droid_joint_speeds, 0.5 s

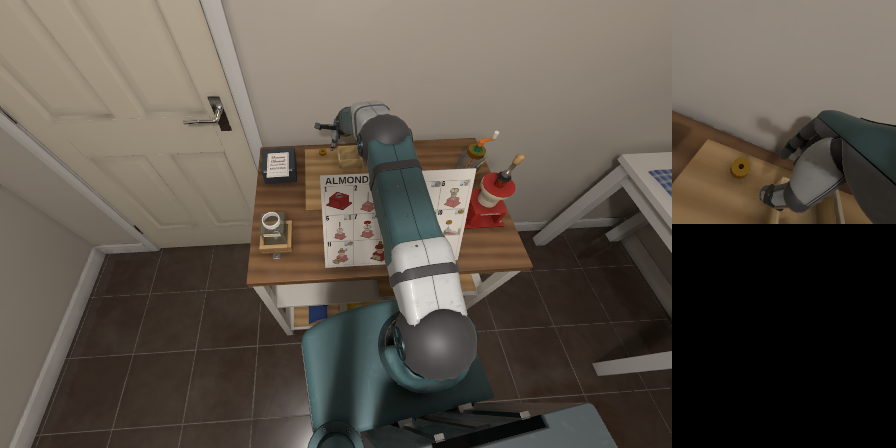R joints 2 71 57 12 23, 824 2 935, 8 23 -97, 94 -34 0, 25, tips 15 19 124, 15 75 126, 6 44 75. Torso joints 766. Base. Head -12 58. Camera 7 160 1702, 51 -11 -85, -20 -98 0

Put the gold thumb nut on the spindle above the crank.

[-0.08, 0.29, -0.43, 0.14, 0.04, 0.74, 0.000, 0.000, 0.000, 0.000, 0.000, 0.000, 0.000, 0.000, 0.000, 0.000, 0.000, 0.000, 0.000, 0.00, 0.00]
